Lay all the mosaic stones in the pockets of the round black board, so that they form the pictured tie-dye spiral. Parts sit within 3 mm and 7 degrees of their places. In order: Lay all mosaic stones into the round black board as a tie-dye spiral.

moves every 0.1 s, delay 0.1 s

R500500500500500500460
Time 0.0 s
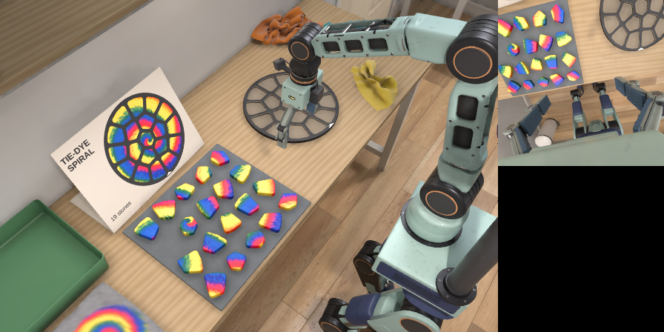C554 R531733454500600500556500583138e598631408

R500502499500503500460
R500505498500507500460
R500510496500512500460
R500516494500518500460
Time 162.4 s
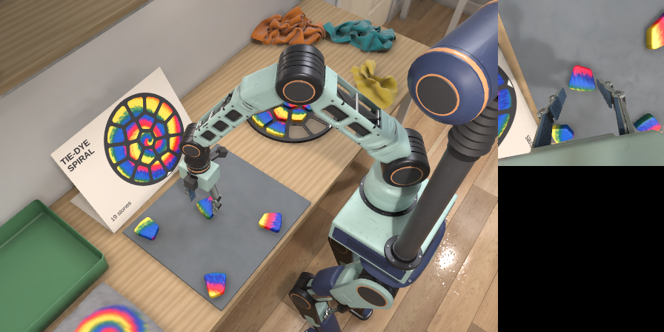C554 R466792433500600500585500448075e524657421

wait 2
R500505499
R500510498
R500511498
R501509499
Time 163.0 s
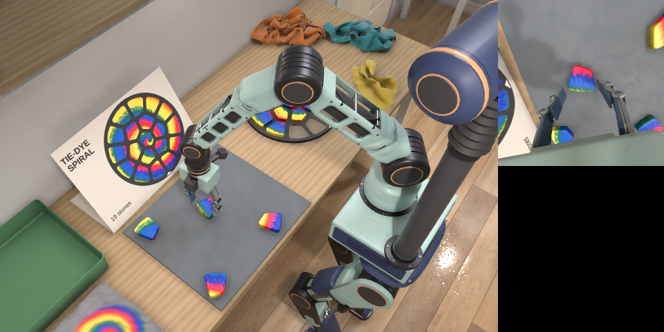C554 R466793433500600500585500448075e523659421

R500505500
R500503500
hold
hold
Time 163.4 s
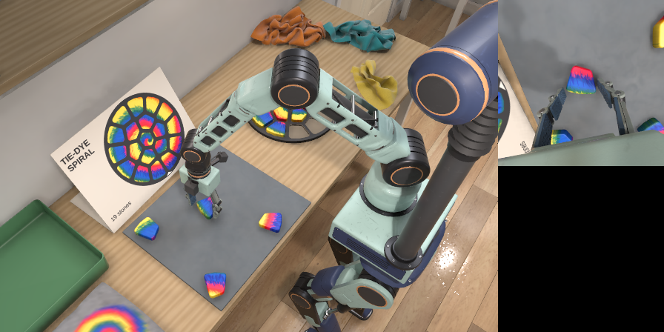C554 R466796432500600500585500448075e522660421

R500500500500500500486
hold
hold
hold
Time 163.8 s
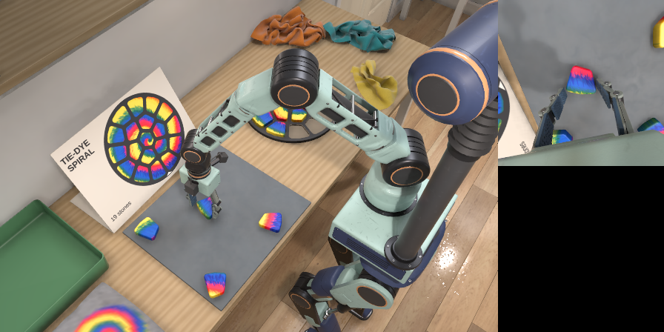C554 R466796432500600500585500448066e522660421

hold
hold
R500493500
R500486500
R502482502500498500500
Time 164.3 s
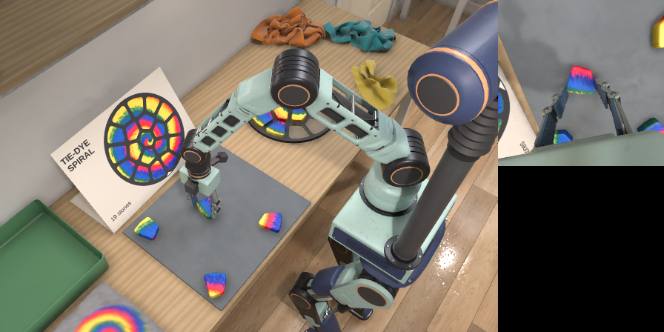C554 R466796432500600500585500448064e522660421

R505483504500497500500
R510485510500494500500e513488511
R517488517500491499500
R524492525500488499500
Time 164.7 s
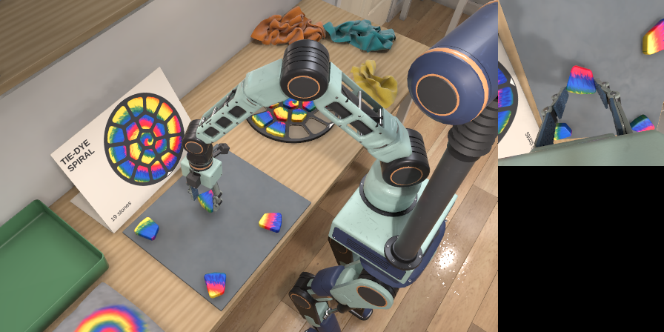C554 R468788434500600500588500452064e527655423

R531495530500487500500
R536498535500487500500
R537499537500487499500
R538500538500487499500
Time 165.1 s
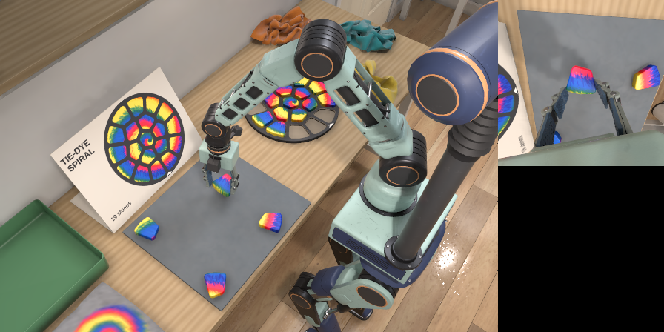C554 R481786447499600500595501469064e535649431

R538499537500488499500
R538499537500488499500
R538500537500487499500
R538500538500487499500
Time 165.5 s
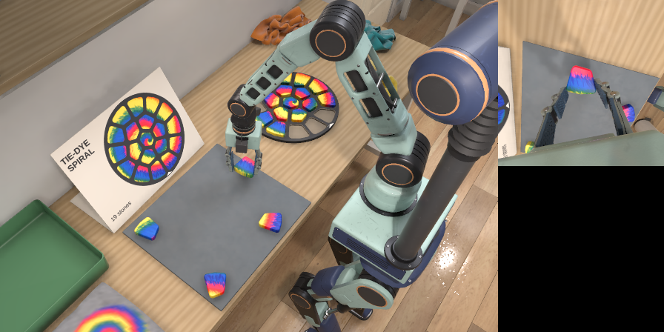C554 R497786463500600500599500488064e544645441

R537500537500487500500
R537500537501487500500
R538500538501487499500
R538499538500487499500
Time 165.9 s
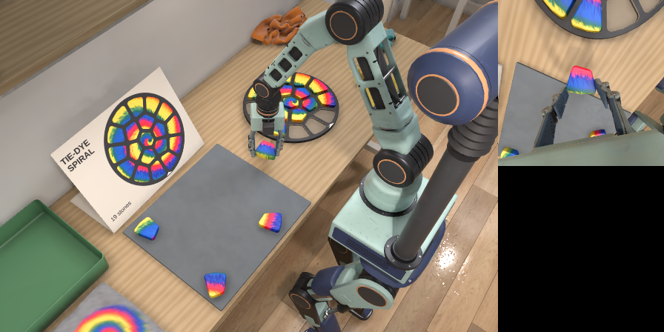C554 R514786480499600500600501508064e553644451

R538500537500487499500
R535501535500487500500
R532502532501487500500
R527504527501488499500
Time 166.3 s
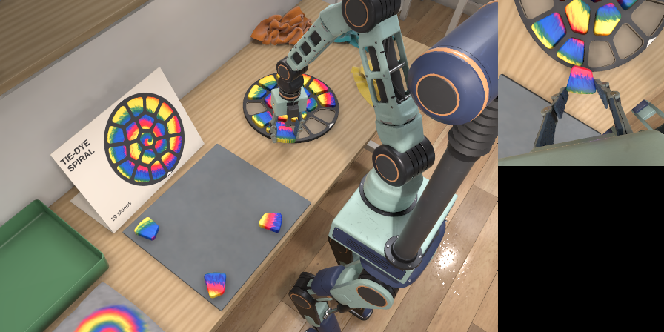C554 R528786494500600499597500526064e563644460

R521506521500489499500
R516507516500490500500
R511506511501493500500
R507504507501496500500
